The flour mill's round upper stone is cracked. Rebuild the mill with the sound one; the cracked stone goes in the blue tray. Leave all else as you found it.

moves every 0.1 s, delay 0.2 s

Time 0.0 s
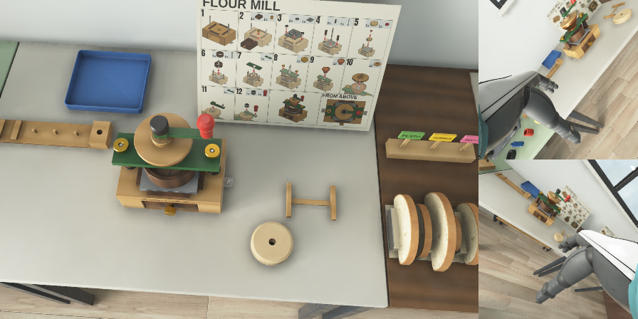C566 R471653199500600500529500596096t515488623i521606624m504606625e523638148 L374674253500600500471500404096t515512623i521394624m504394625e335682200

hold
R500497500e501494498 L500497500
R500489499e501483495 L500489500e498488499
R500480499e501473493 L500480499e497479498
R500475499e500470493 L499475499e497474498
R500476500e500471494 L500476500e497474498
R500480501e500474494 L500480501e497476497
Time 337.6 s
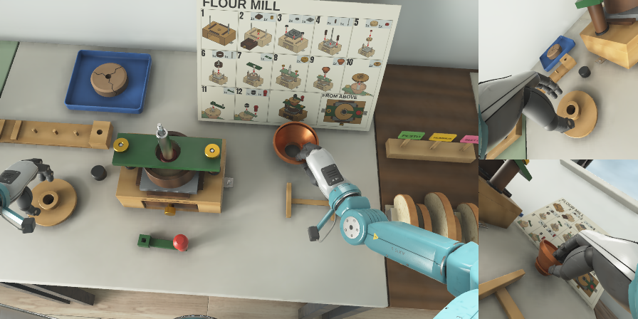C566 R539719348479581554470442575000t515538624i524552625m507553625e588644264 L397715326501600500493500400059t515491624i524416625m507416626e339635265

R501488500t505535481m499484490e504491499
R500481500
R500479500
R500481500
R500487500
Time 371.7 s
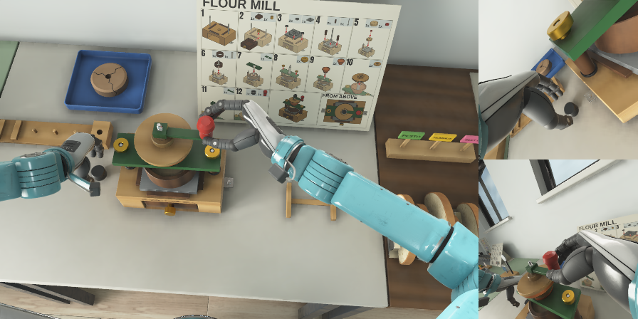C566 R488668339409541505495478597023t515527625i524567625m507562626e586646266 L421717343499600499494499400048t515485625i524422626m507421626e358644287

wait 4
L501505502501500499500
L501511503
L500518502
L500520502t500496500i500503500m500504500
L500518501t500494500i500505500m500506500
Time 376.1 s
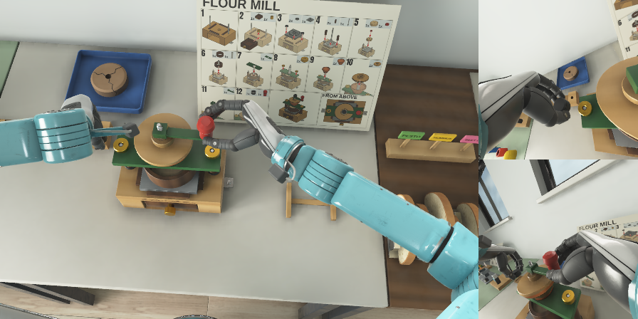C566 R488668339409541505495478597023t515527625i524567625m507562626e586646266 L436676343503600501549499413024t515474624i524434625m506435625e376631303

L526452498500477499500e542448512
L534459497500476499500e551452508
Re500501500 L544474497500477499500e561461503
L550489496499478500500e564472498
L544503496500483500500e557483495
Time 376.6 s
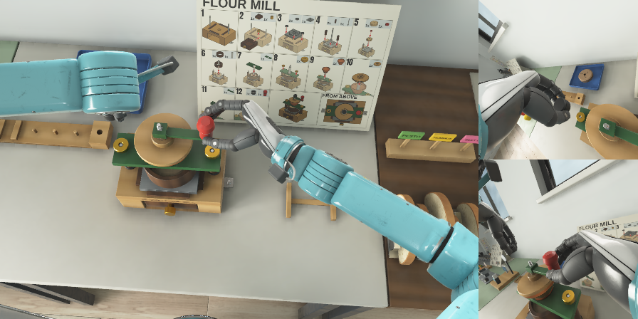C566 R488668339409541505495478597023t515527625i524567625m507562626e586646266 L452654342503600503580499440024t515474624i524434625m506435625e400607309

L533512497500488499500e542492494
L517517499500493499500e525494495
Rt500501499 L506517500e510496497
L500510500e502497499
L499504500
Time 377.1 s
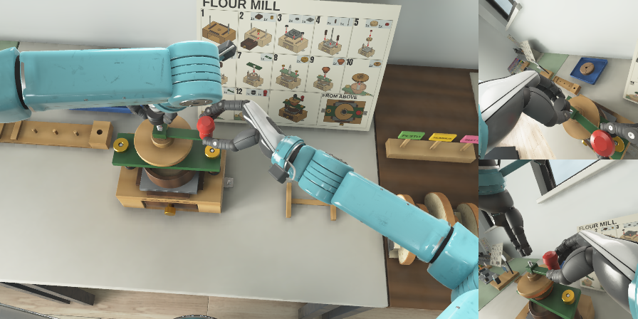C566 R488668339409541505495478597023t515527625i524567625m507562626e586646266 L466659341503600503591498458024t515474624i524434625m506435625e420601307

Rt500501500
hold
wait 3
L500504498501500500500
L500507497502500499500e498499500
L500509498t500487497i498508498m501506498e501496499
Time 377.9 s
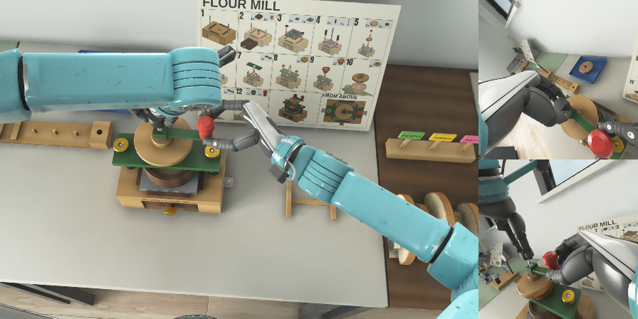C566 R488668339409541505495478597023t515527624i524567625m507562626e586646266 L466660341504600503590498457024t515474624i524434625m506435625e419601307

L499508500501500500500e503494498
L500505500e501498499
R500500500
hold
hold
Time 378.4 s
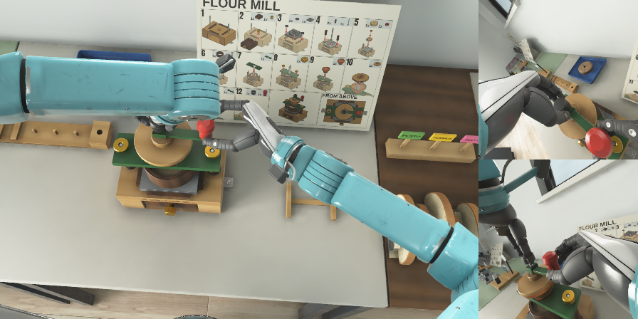C566 R488668339409541505495478597023t515526624i524567625m507562626e586646266 L466663341504600505590499457025t515474624i523435625m507435625e420599307

hold
L500503500
L500502501
hold
L499502500
L499502499
